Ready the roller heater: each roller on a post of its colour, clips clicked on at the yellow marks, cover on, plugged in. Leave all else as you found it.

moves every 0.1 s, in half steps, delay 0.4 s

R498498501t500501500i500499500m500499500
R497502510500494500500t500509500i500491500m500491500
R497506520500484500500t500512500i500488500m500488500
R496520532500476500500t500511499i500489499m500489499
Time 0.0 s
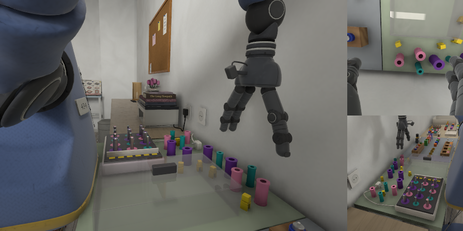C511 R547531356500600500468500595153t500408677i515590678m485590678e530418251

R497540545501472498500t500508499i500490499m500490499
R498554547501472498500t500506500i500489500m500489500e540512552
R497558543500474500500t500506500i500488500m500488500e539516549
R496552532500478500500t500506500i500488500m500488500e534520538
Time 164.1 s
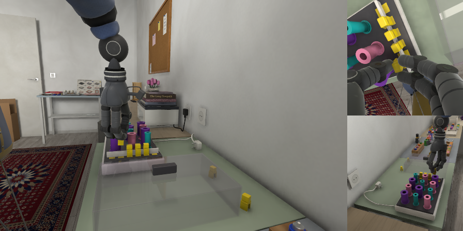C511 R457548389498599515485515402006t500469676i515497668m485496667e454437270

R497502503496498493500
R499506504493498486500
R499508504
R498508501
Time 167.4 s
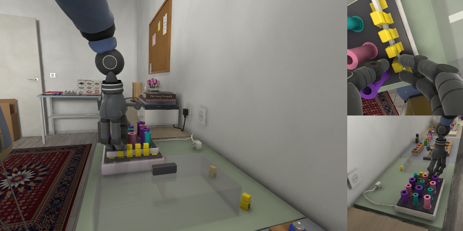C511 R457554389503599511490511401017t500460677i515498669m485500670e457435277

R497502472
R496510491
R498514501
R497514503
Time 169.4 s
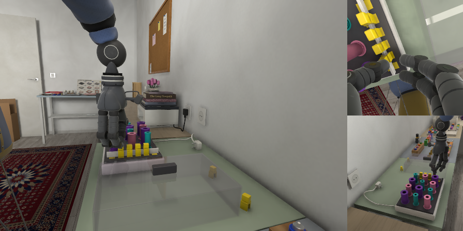C511 R457549382500600502490502400017t500461675i515500671m485500670e454431276

R499398502498502499500e461456490
R501414504499514502500e459450498
R503440503497528503500e459446506
R512458503497536503500e459444514
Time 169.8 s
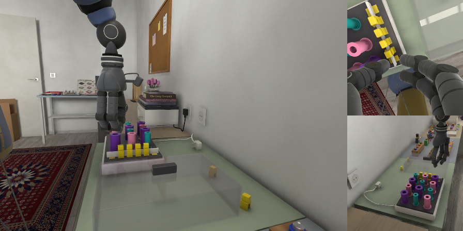C511 R457533382500600500490500400017t500461675i515500671m485500670e447422275

R517470505498538501500e470460513
R522478504498538501500e489484510
R524484504498538501500e504500509
R524490502498538501500e510504511
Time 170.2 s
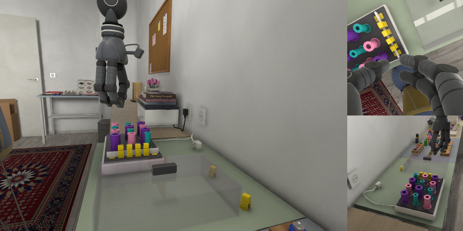C511 R458518382499600500480499402017t500461675i515500671m485500670e440413276

R526492505498538501500e512504511
R526494505498536501500e513504514
R528496505496536501500e501490519
R530498506496538501500e491480525
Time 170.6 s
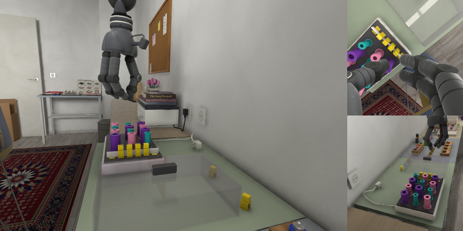C511 R463513383497600498449497414017t500461675i515500671m485500670e437407279

R530500506496538499500e499490520
R530502504496538499500e512504516
R532504502496538501500e519512515
R534506505496536501500e521514516
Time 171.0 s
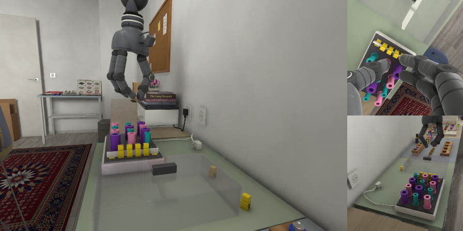C511 R469512383494600497430494429017t500461675i515500671m485500670e437406282

R531508506496536499500e520514518
R531508506496538499500e520512518
R531508506496538501500
R532510504496536501500
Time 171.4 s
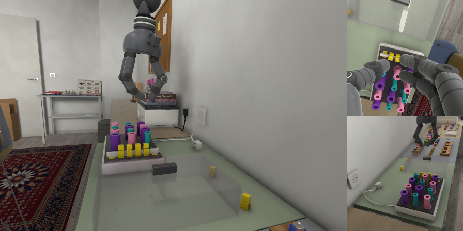C511 R477513384492600496412492453017t500461675i515500671m485500670e439405287

R530510504494534498500e513504522
R517504505496522499500e501494519
hold
hold
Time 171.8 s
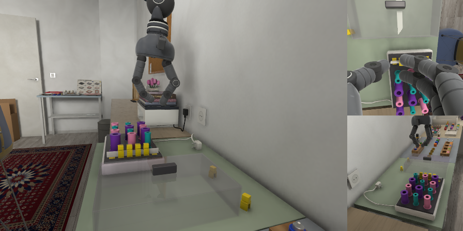C511 R484515385490599495403490480017t500461675i515500671m485500670e443407291

hold
R514504502498516499500
R530512504496532499500
R536516505494536500500
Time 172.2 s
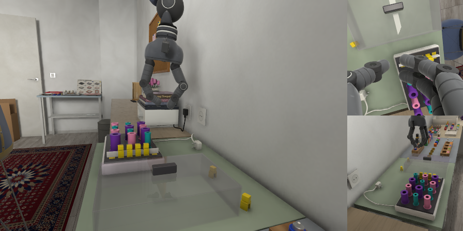C511 R489517385489599494401489497017t500461675i515500671m485500670e444407295

R533514507494536500500
R531516506494538498500
R532516504494538498500e512504532
R534516505494536498500e505492543
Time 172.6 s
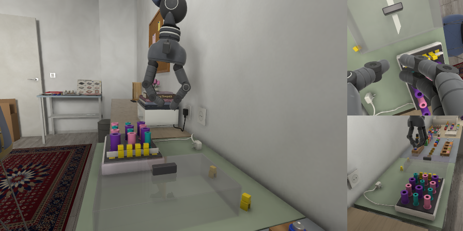C511 R493519385488599494401489513017t500461675i515500671m485500670e447410298

R533516507492536498500e513504537
R532520504492538498500e524520527
R534522503494538498500
R534520505494536498500
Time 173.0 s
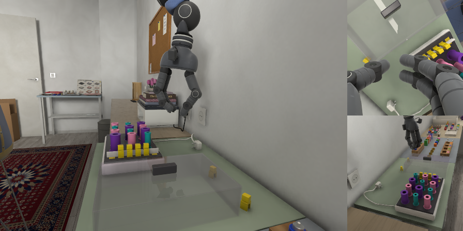C511 R501523386486599493409490540017t500461675i515500671m485500670e450411305

R531522506492536498500
R531522506492536498500
R532522504492536498500
R532524504492536498500e520522536
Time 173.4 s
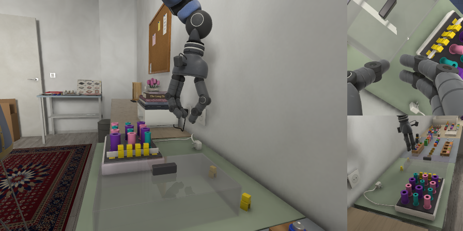C511 R508528387485598492422493562017t500461675i515500671m485500670e454414309

R531526506492538498500e511508546
R530526506492538498500e514514541
R530526504490536497500
R530530504490536497500
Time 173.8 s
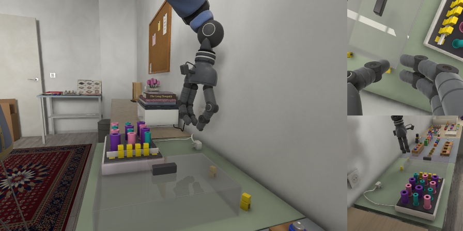C511 R516533388483598491442497582017t500461675i515500671m485500670e459420314

R528532503492536498500
R526532503492536498500
R526534505490536497500
R523536506491536496500
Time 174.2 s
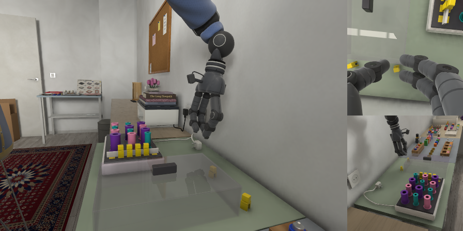C511 R524540389480597489471505596017t500461675i515500671m485500670e463425324

R521538506491536496500e518532534
R520540503490536497500e514524543
R515542504490536497500e518534536
R512542503492532498500
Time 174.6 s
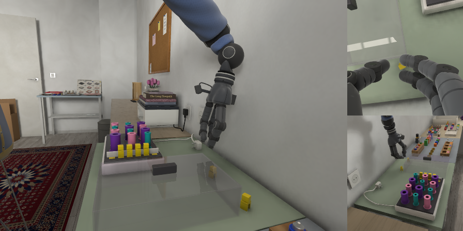C511 R530548389478597489495511599017t500461675i515500671m485500670e467431328

R506540500493524496500
R500520500497514497500
R496504501
hold
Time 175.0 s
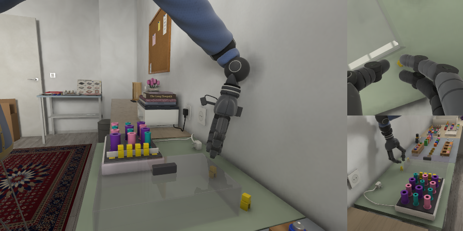C511 R534557390476596488523518596017t500461675i515500671m485500670e470437334

R498496501
hold
R498506501498498499500
R496514501498496499500
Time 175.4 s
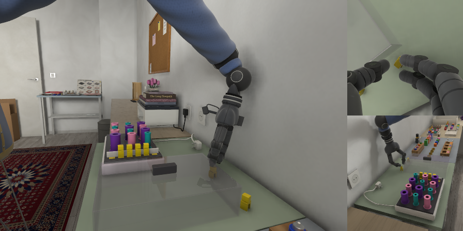C511 R535563390476596487535521592017t500461675i515500671m485500670e473442334

R496520501
R496522499
R496518499
R498510501
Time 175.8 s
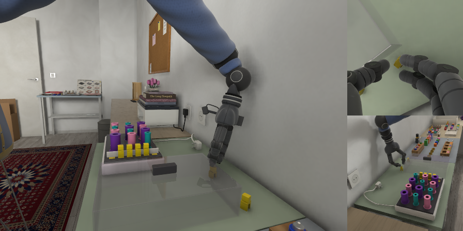C511 R535564390476596487534521592017t500461675i515500671m485500670e473443335

R498502501
hold
hold
hold
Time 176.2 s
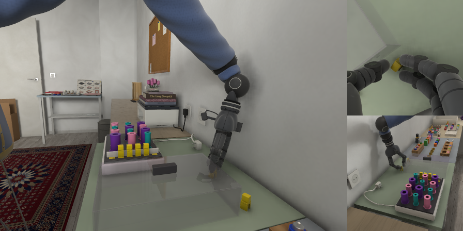C511 R535569390476596486533521592017t500461675i515500671m485500670e474445334

Rt500507501i500496496m500496497
Ri500496497
hold
Ri500499499
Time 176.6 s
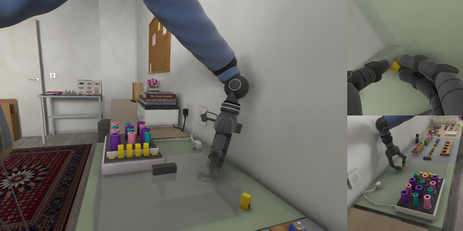C511 R535569390476596486533521592017t500461675i515500671m485500670e474446334

Rt500503500m500498498
Rt500505500m500497498
R498498501t500507500m500496498
Rt500507499m500495497
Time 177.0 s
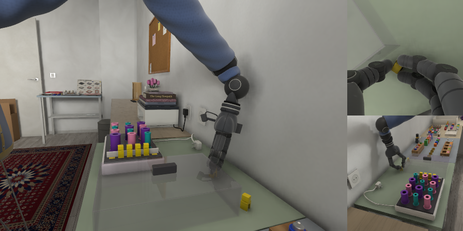C511 R535569390476596486533521592008t500467676i515496668m485497668e474446334

Rm500494496
Rt500506498m500492496
hold
hold
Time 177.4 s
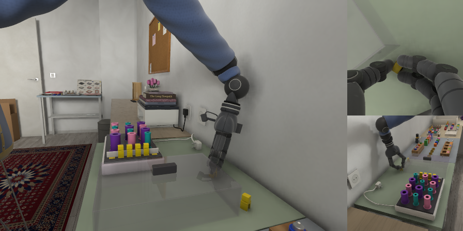C511 R535569390476596486533521592006t500468677i515496667m485497668e474446334

R498480501
R498460501
R496436501500498500500e486470513
R493424502502492501500e481460516
R484420512504480499500e479454517
R474432522504468499500e475452518
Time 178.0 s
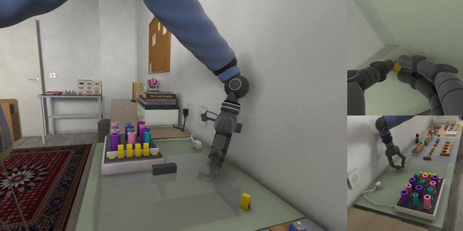C511 R535567390476596486533521592005t500469677i515496667m485497668e473443334

R468452529502464499500e478462519
R465474532502464499500e484474514
R462492534504462501500
R458500534504462501500
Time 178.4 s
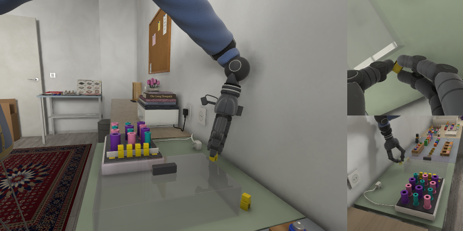C511 R534553391478597486526519595005t500469677i515496667m485497668e469435335

R457508536504464499500
R457514536502464499500
R459522537502464501500
R459526537502464501500
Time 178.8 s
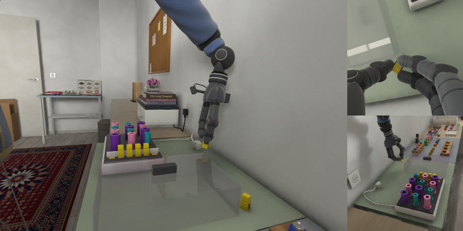C511 R527547397483597484498516599005t500469677i515496667m485497668e465427337

R460532535502462501500e500502525
R460536533502462501500e502506525
R463542532502464501500e517528515
R468546529500464500500e522540510
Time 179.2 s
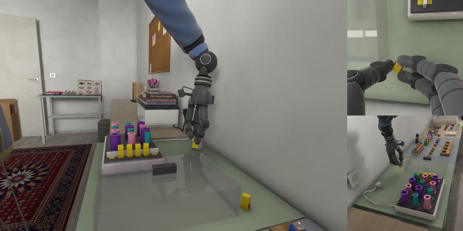C511 R518552406488598481468514594005t500469677i515496667m485497668e463425340

R477544519500470500500e517532515
R484534512500478500500
R492516506500488500500
hold
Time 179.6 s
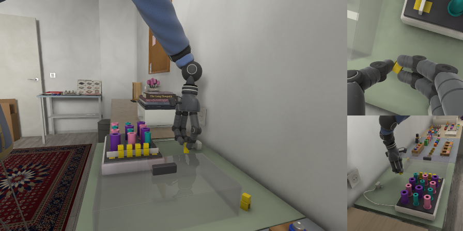C511 R510559412493598480445513583005t500469677i515496667m485497668e464426343

R498498499
hold
R498498501502500501500
R498502499503496505500e511516488
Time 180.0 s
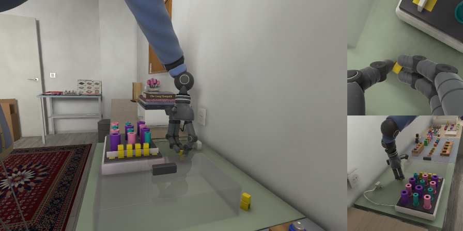C511 R507567415496598478431513572005t500469677i515496667m485497668e466430346

R499504496506492508500e518528478
R501506498505494505500e518530480
R500504500e515528489
hold
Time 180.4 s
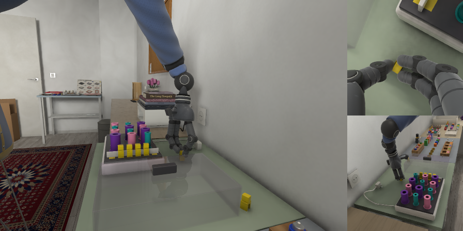C511 R507567415496598479431512571005t500469677i515496667m485497668e467431344

hold
hold
Rt500490500i500504504m500504503
hold
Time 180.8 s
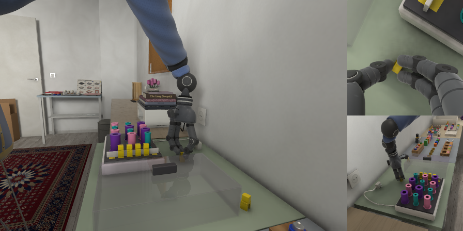C511 R508569415493598482428508569005t500469677i515496667m485497668e469435341

R496500501t500490500m500505504
Rt500494500m500502502
R498498501t500499500
Rt500502500m500499499
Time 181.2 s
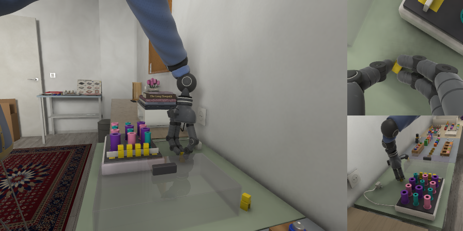C511 R508569415493598482428508569011t500464677i515498669m485498669e469435341

hold
hold
hold
R498478501
R498462501500498500500
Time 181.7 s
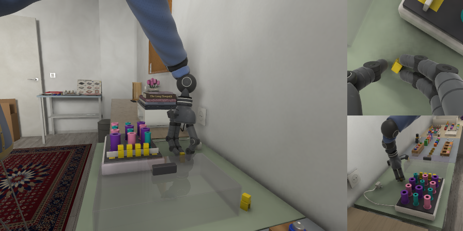C511 R508569415493598482428508569019t500459677i515499671m485500671e469435341

R496462501503486503500
R496474499505474503500
R499482498507468504500
R501488498507466504500
R499492496507464504500
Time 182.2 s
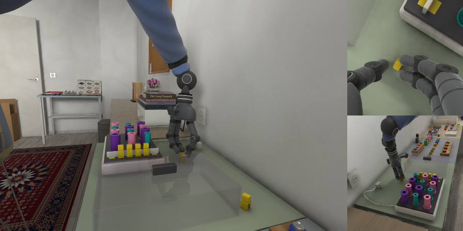C511 R508565415493598482428508569018t500459677i515499671m485500671e468433340

R499492498507462504500e503504480
R499492496507462504500e509516473
R499494496507464504500
R499494496508464502500
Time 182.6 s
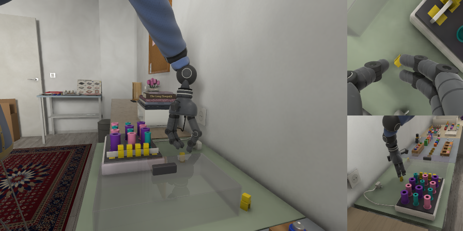C511 R508561414494599485414502551018t500459677i515499671m485500671e466430337

R499494498508464502500
R499494498508464502500e510518471
R499496496506462502500e513526466
R500496494506462500500
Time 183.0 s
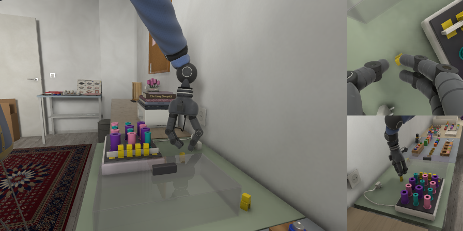C511 R508560413494599490402497521018t500459677i515499671m485500671e466430330

R499496496506464500500
R499494498508464500500
R497496495508462500500e511524468
R499496496506462500500
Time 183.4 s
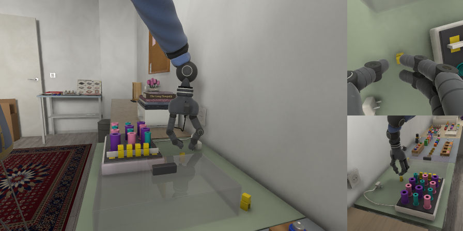C511 R508560412496600494400495492018t500459677i515499671m485500671e467432324

R502498494506464500500
R499498496507464498500
R497496497507464498500
R497496495507462498500e510526471
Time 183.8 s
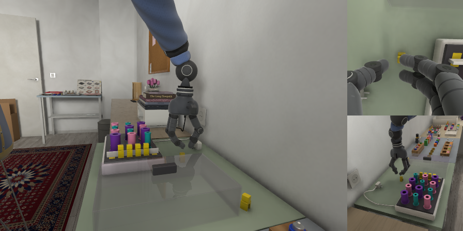C511 R508559412497600498406496467018t500459677i515499671m485500671e467433319

R499498496507462498500e512534468
R502502494505464497500
R499498498505464495500
R499498498507464496500
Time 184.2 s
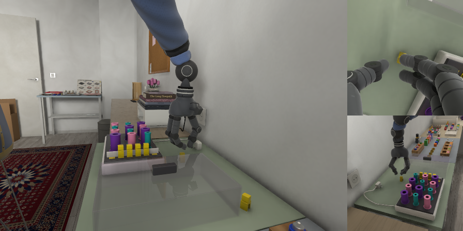C511 R509559410498600503421500439018t500459677i515499671m485500671e468435312

R499500498507462496500
R499502496505462495500
R499502496505464495500
R499502496505464495500e507526473
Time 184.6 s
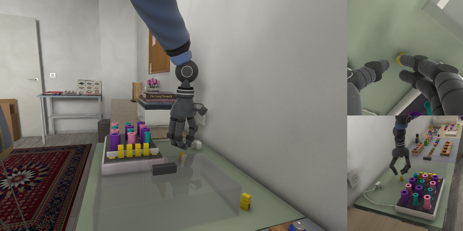C511 R509560409499600507441505419018t500459677i515499671m485500671e467436307

R499502498506464493500
R499508498506464493500
R498506499506466493500
R496502501503478497500
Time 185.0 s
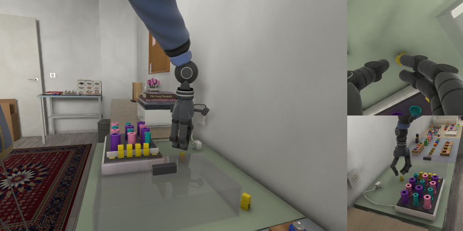C511 R509561408499599511463510408018t500459677i515499671m485500671e467436304

hold
hold
hold
R500506500501504498500
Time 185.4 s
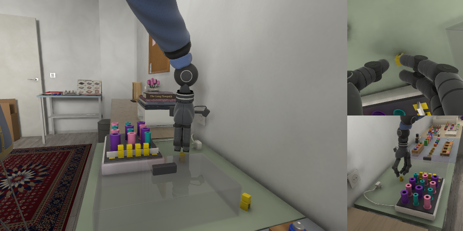C511 R510563408500599516492516402018t500459677i515499671m485500671e467439299

R501516498501508498500
R500522500
R499522502
R498518501
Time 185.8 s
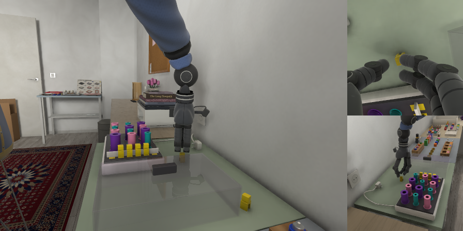C511 R510563408500599516493516401018t500459677i515499671m485500671e467439299

R496512501
R498504501
hold
hold
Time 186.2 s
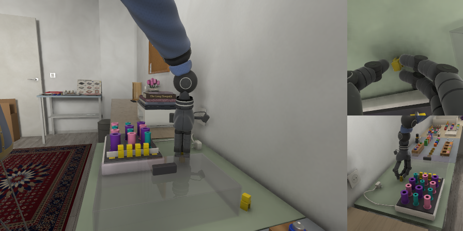C511 R510568408501599516490516402018t500459677i515499671m485500671e469443299

hold
Rt500509500i500497497m500496497
hold
Ri500497497m500497497
hold
Rt500502499i500498498
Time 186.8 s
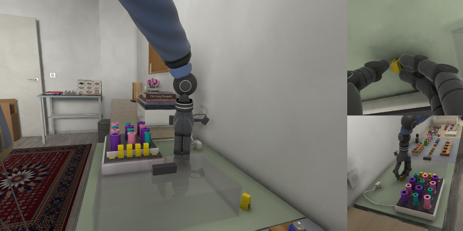C511 R510569408501599516490516402018t500459677i515499671m485500671e469443299

Rt500503499i500497497
Rt500504498i500496496
Rt500505499i500495496
Rt500506499
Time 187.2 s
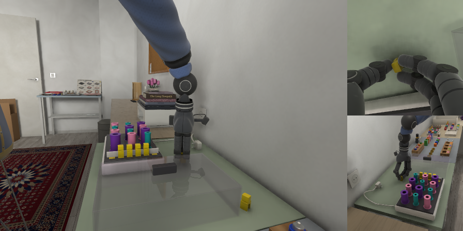C511 R510569408501599516490516402007t500467677i515497668m485496667e469443299

Ri500494497
hold
hold
R496482499
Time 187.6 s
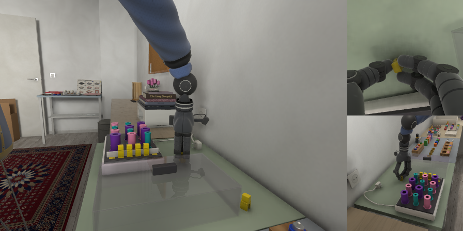C511 R510569408501599516490516402006t500468676i515497667m485496667e469443299

R492464498
R477448494
R457444489499500502500
R439440482
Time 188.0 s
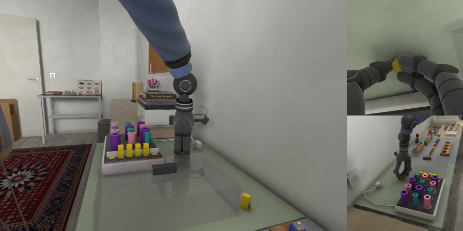C511 R510569408501599516490516402006t500468676i515497667m485496667e469443299

R424440476
R416442472499502502500e469474453
R414448471e467474454
R412454473499500504500e468478455
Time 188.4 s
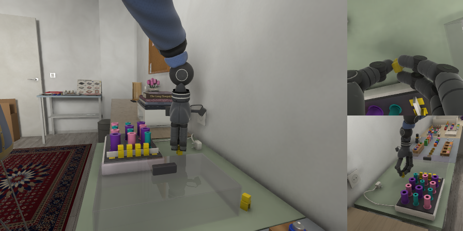C511 R504558405501599516490516402006t500468676i515497667m485496667e464437293

R409458470e469484453
R407464469e471488451
R403474468499500504500e473494454
R402488470e476500457
